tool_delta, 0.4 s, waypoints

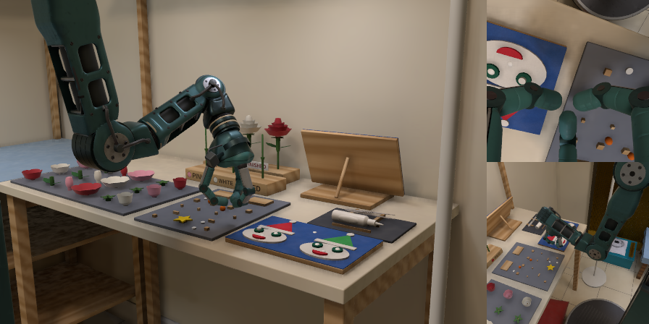R -30 321 1047, 1 100 1, -63 0 77, 14, tips 0 -16 137, 13 7 136, -13 7 136. Base. Camera 387, 0 21 98, 100 2 0

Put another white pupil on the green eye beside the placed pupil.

R554567520496494491501t500500500i499500500m500500500
